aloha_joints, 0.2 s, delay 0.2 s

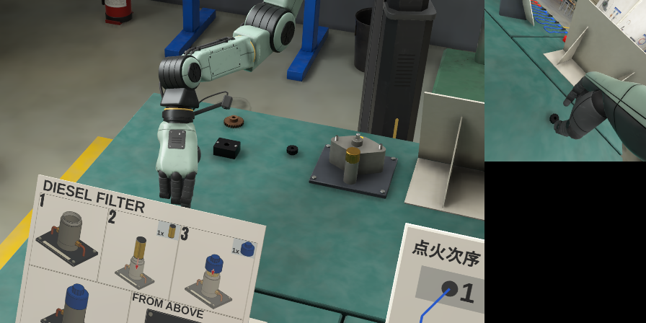R joints -56 36 65 20 -70 -33, 407 631 85, -1 -1 -100, 5 100 -1, 24, tips 20 26 149, 20 86 150, 8 53 90, -13 48 79. Torso joints 727. Base. Camera 312 1957 1099, -1 -82 -57, -100 0 2
[-0.977, 0.635, 1.131, 0.344, -1.225, -0.570, 0.21, 0.020, 0.026, 0.149, 0.020, 0.086, 0.150, 0.008, 0.053, 0.090, -0.013, 0.048, 0.079, 0.727, 0.000, 0.000, 0.000]

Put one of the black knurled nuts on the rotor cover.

[-0.977, 0.644, 0.984, 0.359, -1.076, -0.617, 0.21, 0.020, 0.026, 0.149, 0.020, 0.086, 0.150, 0.008, 0.053, 0.089, -0.013, 0.049, 0.079, 0.727, 0.000, 0.000, 0.000]
